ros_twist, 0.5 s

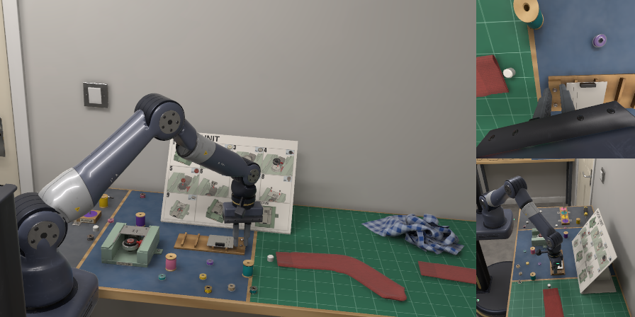R 451 -430 33, -1 -1 -100, -25 97 -1, 19. Base. Camera -907 -490 814, 93 6 -36, 8 -99 6

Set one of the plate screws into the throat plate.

twist: {linear: {x: 0.000, y: 0.000, z: 0.000}, angular: {x: 0.00, y: 0.00, z: 0.00}}
gripper: {position: 0.000}
cmd_vel: {linear: {x: 0.000, y: 0.000}, angular: {z: 0.000}}
